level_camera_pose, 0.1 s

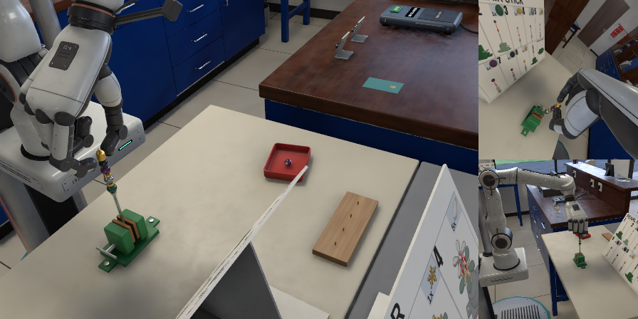R -243 393 522, -1 100 2, -47 1 -88, 6, tips 24 47 155, 25 87 157, 8 61 105, -14 57 93, -30 55 84. Camera 579, -5 61 79, 100 8 0
R439598381499600502453501412006t500500500i500500500m500500500r500500500l500500500

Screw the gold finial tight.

R439598380500600501493501400006i500499500l500500501
